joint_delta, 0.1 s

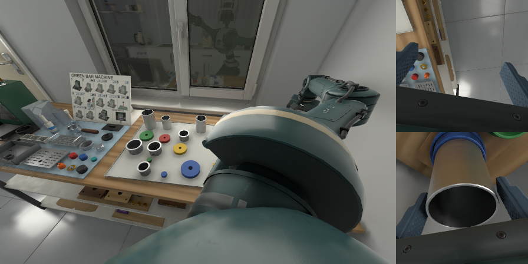R joints 87 122 -102 41 95 -68 24, -85 -853 117, -6 -25 -97, 97 -24 0, 87. L joints 121 13 -99 73 -60 97 -121, 480 31 352, 0 0 -100, 0 100 0, 110. Torso joints 319. Base. Head -60 40. Camera 72 -74 517, 38 -66 -64, -87 -50 0

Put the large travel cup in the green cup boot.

R495501506501500497500500 B500500500
